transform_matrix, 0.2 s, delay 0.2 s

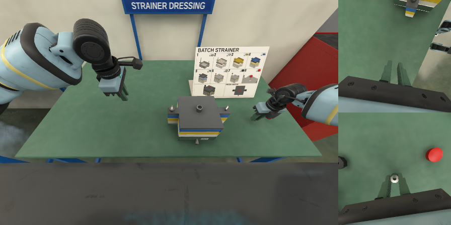R 491 -483 38, 8 0 -100, 0 -100 0, 20. L 466 174 245, 15 -1 -99, -99 -1 -15, 16. Base. Head 0 54. Camera 152 0 568, 58 0 -81, 0 -100 0
right matrix: 0.997 0.004 0.079 0.491 0.004 -1.000 0.001 -0.483 0.079 0.000 -0.997 0.038; gripper: 0.020
left matrix: 0.008 -0.988 0.152 0.466 -1.000 -0.009 -0.009 0.174 0.010 -0.152 -0.988 0.245; gripper: 0.016
base: 0.000 0.000 0.000
head: -0.001 0.951

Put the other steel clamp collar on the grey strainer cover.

right matrix: 0.997 0.006 0.077 0.488 0.006 -1.000 0.002 -0.473 0.077 -0.001 -0.997 0.112; gripper: 0.013
left matrix: 0.007 -0.988 0.152 0.465 -1.000 -0.009 -0.009 0.174 0.010 -0.152 -0.988 0.245
head: -0.003 0.950
